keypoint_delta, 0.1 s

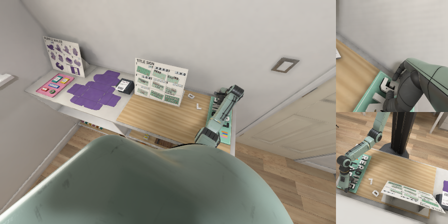R 419 738 571, -2 100 -1, 33 1 95, 20, tips 22 29 129, 23 82 131, 8 54 76, -13 52 68. Base. Head 41 58. Camera 792, 0 85 52, 100 0 0

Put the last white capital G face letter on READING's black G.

R498507500505501517495500488t500510497i501491497m500500500r500500500 B500500500
